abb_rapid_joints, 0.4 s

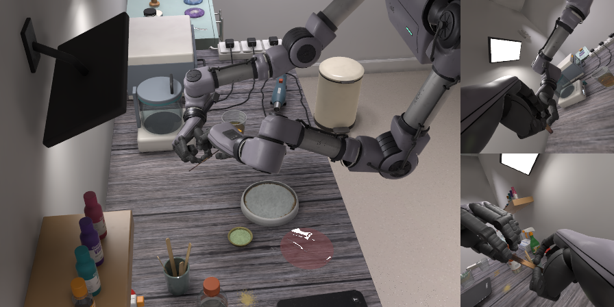R joints 39 -9 43 69 -71 -33, 577 65 212, -37 77 -51, 81 54 22, 0, tips 16 35 108, 22 55 111, 5 45 64, -12 42 57, -28 40 52. L joints 9 -3 106 53 -72 -63, 537 78 267, 39 -40 -83, -35 77 -54, 15, tips 15 -32 124, 22 -60 125, 5 -63 125, -12 -60 122, -31 -61 109. Torso joints 711. Base. Camera 605 1150 1154, -7 -76 -64, -99 10 -1
T_ROB_R: MoveAbsJ [39.2,-8.9,42.6,68.7,-70.5,-33.0], vmax, fine, tool0;
T_ROB_R: g_MoveTo 0.0;
T_ROB_R: Set_thumb [16.0,35.3,107.8];
T_ROB_R: Set_index [21.5,54.8,110.9];
T_ROB_R: Set_middle [5.0,44.6,63.8];
T_ROB_R: Set_ring [-11.7,42.3,57.2];
T_ROB_R: Set_little [-27.6,39.6,52.3];
T_ROB_L: MoveAbsJ [9.0,-2.9,106.2,53.1,-71.5,-62.8], vmax, fine, tool0;
T_ROB_L: g_MoveTo 14.6;
T_ROB_L: Set_thumb [15.2,-31.6,124.0];
T_ROB_L: Set_index [21.6,-59.9,125.4];
T_ROB_L: Set_middle [5.0,-62.6,125.0];
T_ROB_L: Set_ring [-11.9,-59.7,121.8];
T_ROB_L: Set_little [-31.1,-61.4,109.3];
Set_torso [710.8];
Set_base [0.0,0.0,0.0];

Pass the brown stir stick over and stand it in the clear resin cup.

T_ROB_R: MoveAbsJ [39.2,-8.9,42.5,68.8,-70.5,-33.1], vmax, fine, tool0;
T_ROB_R: Set_thumb [17.0,38.3,105.8];
T_ROB_R: Set_index [21.5,49.8,106.9];
T_ROB_R: Set_middle [5.0,44.7,63.9];
T_ROB_R: Set_ring [-11.6,42.4,57.1];
T_ROB_R: Set_little [-27.4,39.7,52.2];
T_ROB_L: g_MoveTo 2.6;
T_ROB_L: Set_thumb [15.2,-37.2,124.1];
T_ROB_L: Set_index [20.8,-51.6,125.5];
T_ROB_L: Set_middle [5.0,-54.8,125.3];
T_ROB_L: Set_ring [-11.6,-51.9,121.8];
T_ROB_L: Set_little [-29.5,-53.8,109.3];
